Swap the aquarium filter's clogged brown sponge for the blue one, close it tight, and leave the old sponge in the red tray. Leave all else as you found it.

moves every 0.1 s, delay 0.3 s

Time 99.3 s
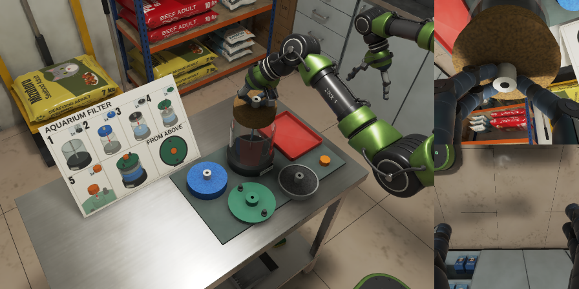C548 R637706512500600500434500575126t500425646i512574647m488574647e670620457 L530670451494593535402500483017t500517645i512481646m488485646e599638364

L514499508500504500500
L528500518500510500500
L543500529500515500500
L551501535500518500500
L556501538500520500500
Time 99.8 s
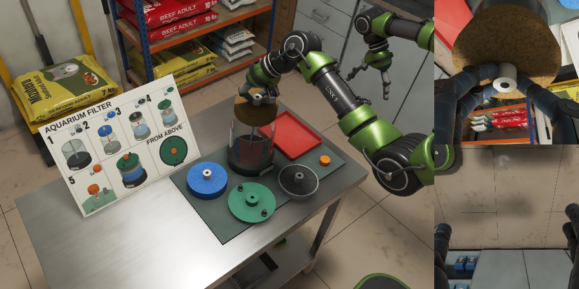C548 R637706512500600500434500575126t500425646i512574647m488574647e670620457 L532670452494593535401500485017t500517645i512481646m488485646e599638364

L557501539500521500500
L557503539501521499500
L554507537501521499500
L545521531501518500500
L534537522501513500500
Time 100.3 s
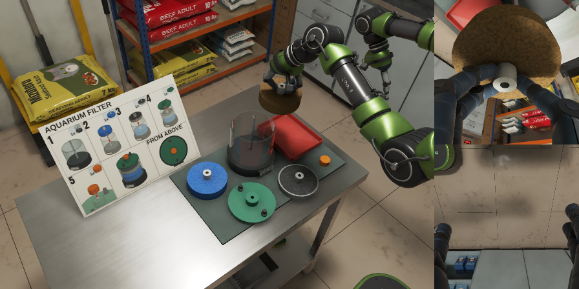C548 R637706512500600500434500575126t500425646i512574647m488574647e670620457 L552671467503594535401500510017t500517645i512481646m488485646e604637368

L519553511
L507562503
L499567497
L496568495
L495566494500500500500
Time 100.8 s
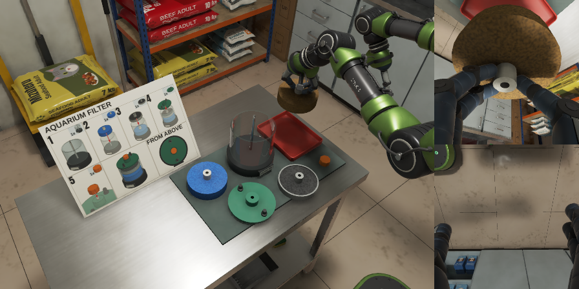C548 R637706513500600500434500575126t500425646i512574647m488574647e670620457 L567683478510593534404500529017t500517645i512481646m488485646e608636372

L496562494
L498552495
L499542496
L500534498
L500529498
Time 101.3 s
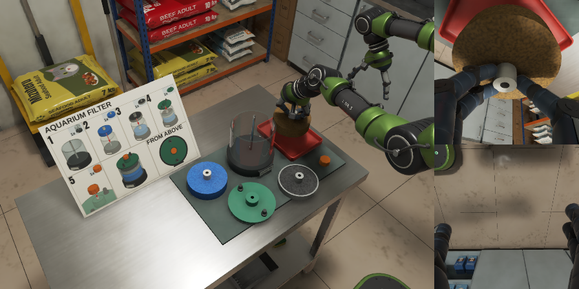C548 R637706512500600500434500575126t500425646i512574647m488574647e670620457 L565710477511594534405500530017t500517645i512481646m488485646e607635374

L500519498
hold
hold
hold
hold
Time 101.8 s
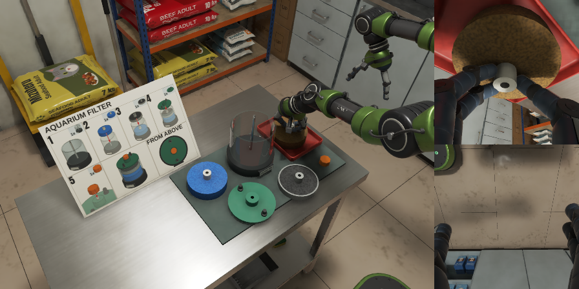C548 R637706513500600500434500575126t500425646i512574647m488574647e670620457 L565722477511593534405500530017t500517645i512481646m488485646e604630380

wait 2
L500499498t500496499i500504499m500502499
Lt500499500i500501500m500501500
L501498498500499500500t500501500i500499500m500499500
L501494498t500502500i500498500m500498500
L500479498t500503500i500497500m500496500
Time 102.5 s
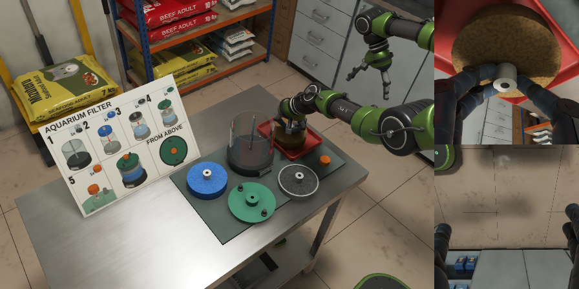C548 R637706513500600500434500575126t500425646i512574647m488574647e670620457 L565723477511593534405500530017t500518645i512481646m488485646e604629381

L500461498t500504500i500496500m500495500
L500445497t500506500i500494500m500493500
L501434497501501500500i500496500m500494500
L501429497i500499500
L500427497
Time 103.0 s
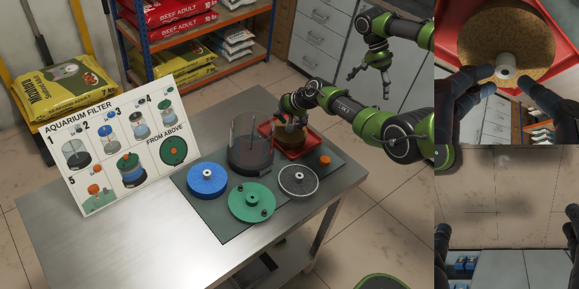C548 R637706513500600500434500575126t500425646i512574647m488574647e670620457 L565716477510594534404500529026t500522646i512477646m488481646e605632378

L494429492500500499500
L485435483499498499500
L473449471499494500500m500499500
L462464460500490500500
L455478452500488500500
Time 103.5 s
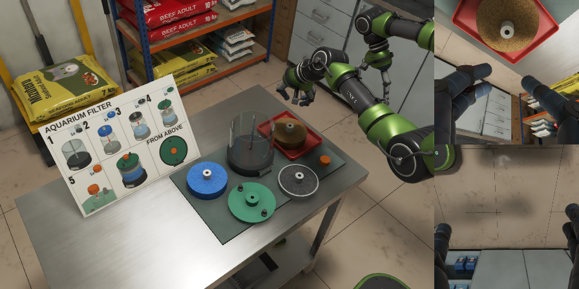C548 R637706512500600500434500575126t500425646i512574647m488574647e670620457 L564689475510593535404500529034t500526646i512475646m488476646e608637370

L451486448500487500500
L448491448500487500500
L446494449500487500500
L444497452500487500500
L443499455499487500500
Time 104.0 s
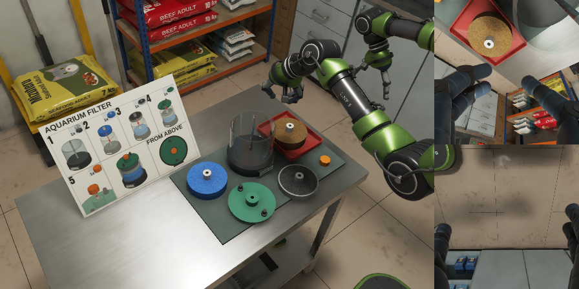C548 R637706512500600500434500575126t500425646i512574647m488574647e670620457 L549676459506593536401500516034t500526646i512475646m488475646e605640363

L441502457499487500500
L439504460500487500500
L438506462500487500500
L437508464500487501500
L438514465500486501500
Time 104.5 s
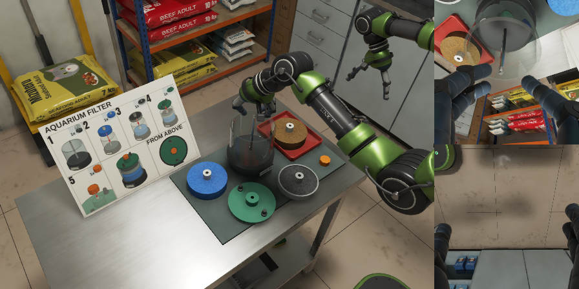C548 R637706512500600500434500575126t500425646i512574647m488574647e670620457 L526676441500593536400500498034t500526646i512475646m488475646e600641356

L442522468500485501500
L453537473
L465550481500493501500
L480562488
L492567494
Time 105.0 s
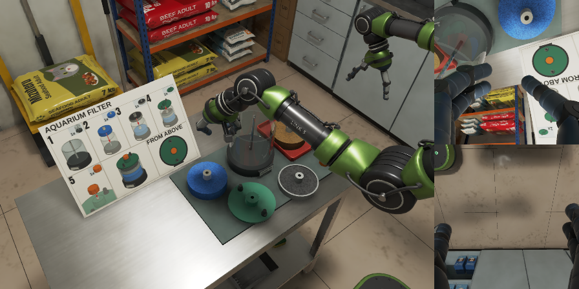C548 R637706512500600500434500575126t500425646i512574647m488574647e670620457 L502682427493593535402500479034t500526646i512475646m488475646e590639355

L500565498
L504556500
L504537501
L504520500
L502507500500500500500
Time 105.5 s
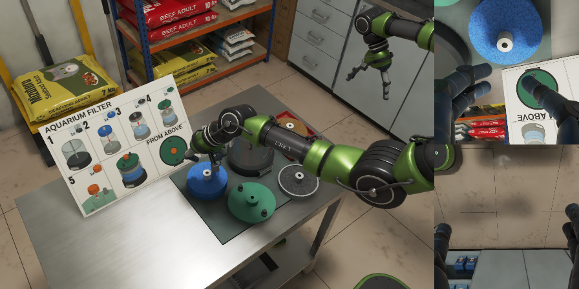C548 R637706512500600500434500575126t500425646i512574647m488574647e670620457 L494706423491593535403500475034t500526646i512475646m488475646e585636356

hold
hold
hold
L502511499
L502524499
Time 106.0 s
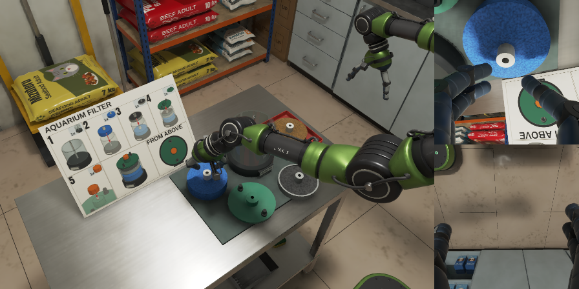C548 R637706512500600500434500575126t500425646i512574647m488574647e670620457 L495713423491593535403500475034t500526646i512475646m488475646e583634358

L502531499
L502529499
L502519499
hold
hold
hold
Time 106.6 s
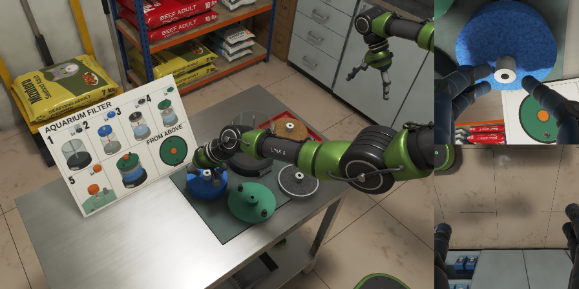C548 R637706512500600500434500575126t500425646i512574647m488574647e670620457 L495722423491593535403500475034t500526646i512475646m488475646e578630361

Li500499501
hold
Lt500495500i500503501m500503500
Lt500488500i500511501m500511501
Lt500488500
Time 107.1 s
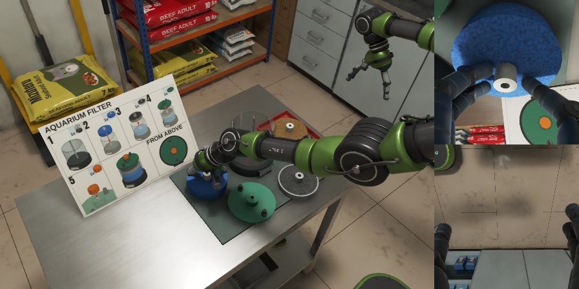C548 R637706512500600500434500575126t500425646i512574647m488574647e670620457 L495724424491593535403500475033t500526646i512476646m488475646e576628363

Lt500494500i500507500m500507500
Lt500498499i500502499
Lt500494497i500505498m500502498
Lt500491497i500508498m500505498
Li500508498
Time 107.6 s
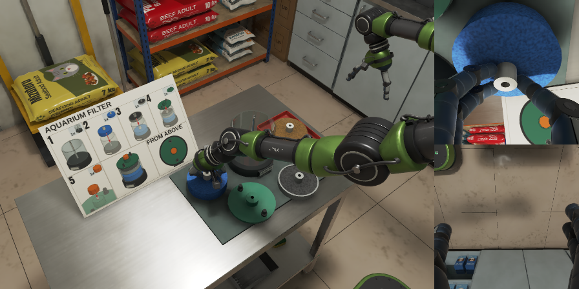C548 R637706512500600500434500575126t500425646i512574647m488574647e670620457 L495724424492593535403500475018t500518647i512481648m488484647e576627363

Lm500504499
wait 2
L502499498
L502495498
L501483498
L501466497t500494498m500503499
L500448497t500495498i500507498m500502499
L501435496500501500500
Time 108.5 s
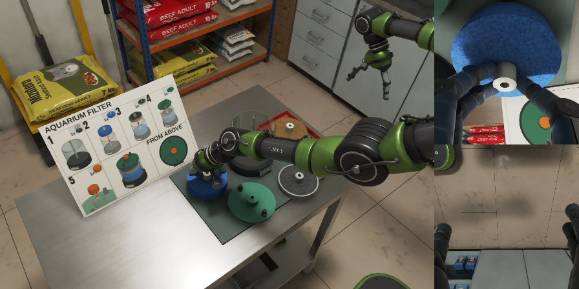C548 R637706512500600500434500575126t500425646i512574647m488574647e670620457 L495724424492593535403500475017t500517646i512481647m488485646e576628363

L500428497t500494498m500503499
L499425497500502500500i500508498
L498425497t500493498m500504499
L498424498
L502425500
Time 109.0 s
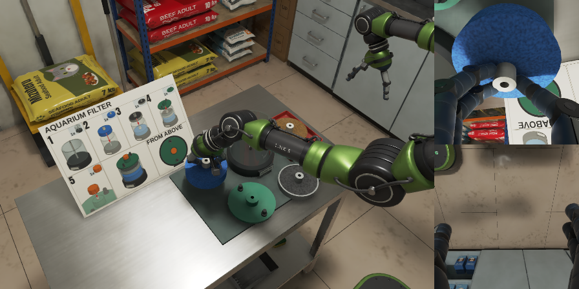C548 R637706512500600500434500575126t500425646i512574647m488574647e670620457 L494705423491593535403500475017t500517646i512481647m488485646e585636356

L509430505500502500500t500493497
L525447517
L540467529500503499500
L552485538
L558495543500502499500t500494498m500503499
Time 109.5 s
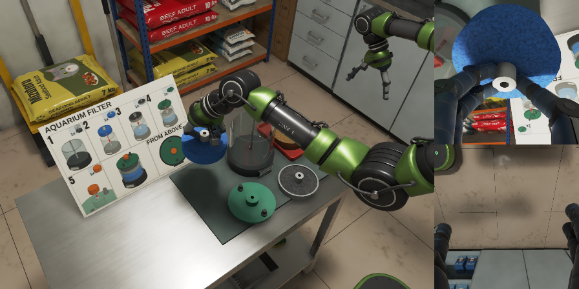C548 R637706512500600500434500575126t500425646i512574647m488574647e670620457 L494676423491593535403500477017t500516646i512481647m488485646e585636355

L560501544500502500500t500496499i500507498m500502499
L560503544500502500500
L555503540500502500500
L548503534500502500500
L533502522
